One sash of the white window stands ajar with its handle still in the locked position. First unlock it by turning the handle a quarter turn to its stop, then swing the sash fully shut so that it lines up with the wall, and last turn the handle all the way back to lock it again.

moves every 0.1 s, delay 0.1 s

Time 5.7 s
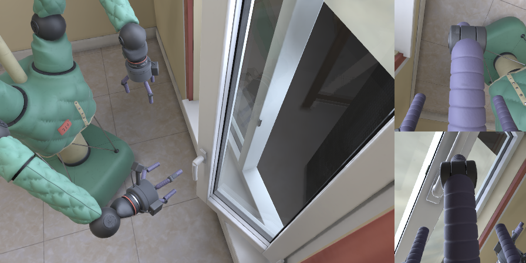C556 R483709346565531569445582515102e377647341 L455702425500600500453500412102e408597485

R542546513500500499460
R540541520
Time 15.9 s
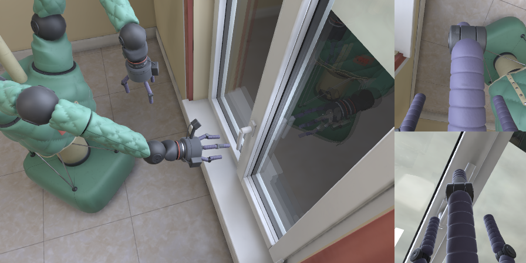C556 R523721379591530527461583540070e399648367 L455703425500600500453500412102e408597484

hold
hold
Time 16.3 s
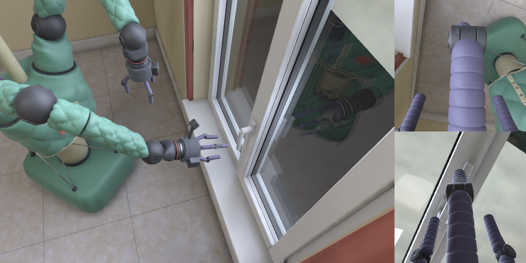C556 R522721379591531528460583540070e398648366 L455703425500600500453500412102e408597485

hold
hold
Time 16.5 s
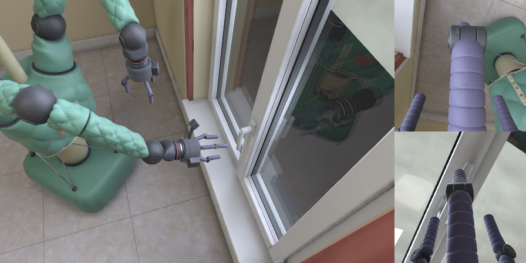C556 R522722379591531528460583540070e398648366 L455703425500600500453500412102e408597485

hold
hold
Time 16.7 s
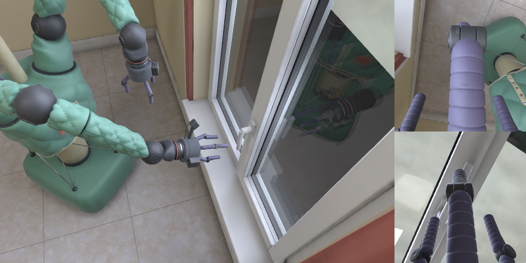C556 R522722379591531528460583540070e398648366 L455703425500600500453500412102e408597485

hold
hold
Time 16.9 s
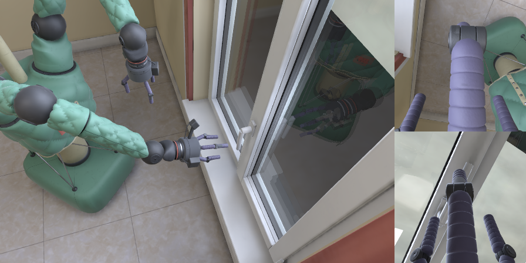C556 R522722379591531528460583540070e398648366 L455703425500600500453500412102e408597485

done
